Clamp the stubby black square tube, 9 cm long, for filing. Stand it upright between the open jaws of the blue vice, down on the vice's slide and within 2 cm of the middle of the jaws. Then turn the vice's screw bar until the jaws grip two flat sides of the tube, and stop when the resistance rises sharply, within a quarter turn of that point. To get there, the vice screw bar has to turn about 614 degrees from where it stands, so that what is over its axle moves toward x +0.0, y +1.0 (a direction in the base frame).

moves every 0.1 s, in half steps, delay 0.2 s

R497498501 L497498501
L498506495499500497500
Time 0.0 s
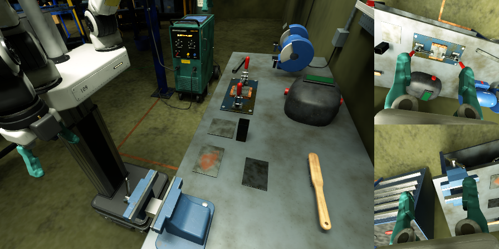C541 R430570311500600500535500594072e393477367 L520538476500600500534500594072e448494442

L502516484499500493500
L507536462495500487500
L512556438491500479500
L517570423489500474500
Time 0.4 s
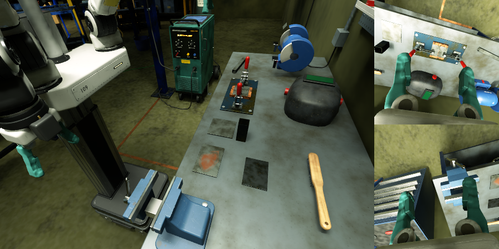C541 R430570311500600500534500594072e393477367 L521542472504600498534500594072e447494440

L518578414491500470500
L518580414490500468500
L517580416490500468500
L518580414489500469500
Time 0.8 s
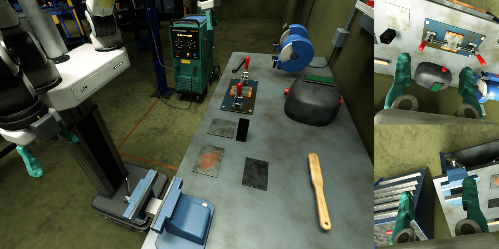C541 R430570311500600500534500594072e393477367 L524557456523597492535500594072e440495431

L518578414489500469500
L519580413489500469500
L519580413490500468500
L518578414488500467500
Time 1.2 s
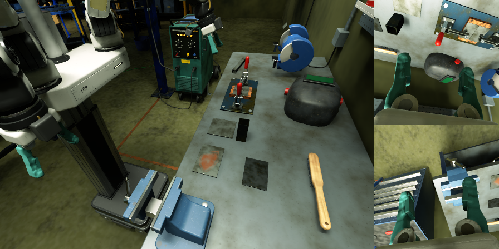C541 R430570311500600500534500594072e393477367 L528573439542590485535500594072e436498426

L518578414488500467500
L517580416488500467500
L517580416489500469500e500582446
L517580416489500469500e485612431
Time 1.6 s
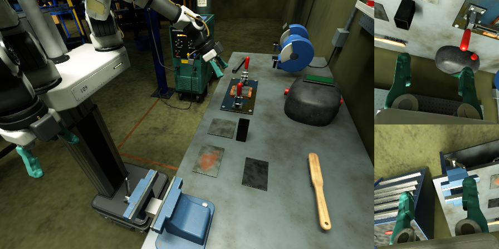C541 R430570311500600500534500594072e393477367 L532589421559578478535500594072e438505421

L519578413490500468500
L518576414488500467500
R498498504 L516574418488500467500
L511562431490502472500
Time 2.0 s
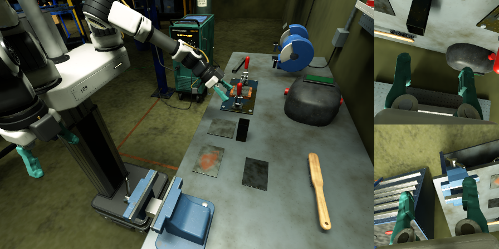C541 R430570311500600500534500594072e393477367 L536605404573563474534500594072e434528409

L507546451493502480500
L502524473
L500508489496500494500
hold
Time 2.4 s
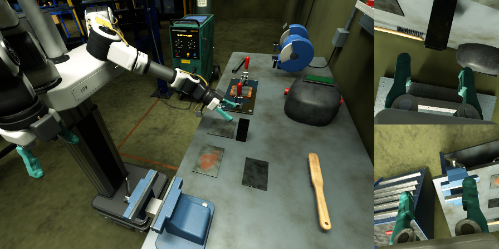C541 R430570311500600500534500594072e393477367 L538615394581551471534499594072e430547406

hold
hold
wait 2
L498498504
L498498506
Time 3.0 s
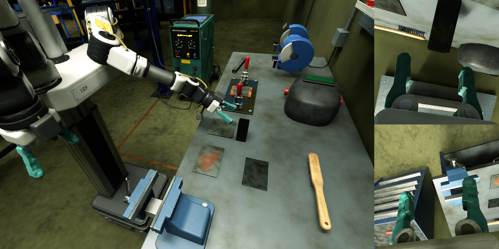C541 R430570311500600500534500594072e393477367 L538615393582550470534500594072e429548406

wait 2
L501498503
L509504499
L519510497
L532520491
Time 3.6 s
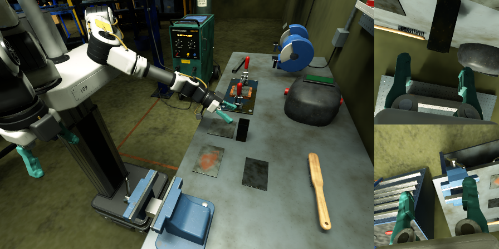C541 R430570311500600500534500594072e393477367 L539615393582550470534500594072e430548406

L542526487
L547528487e551536529
L545524486502502501500e547532532
L532518491
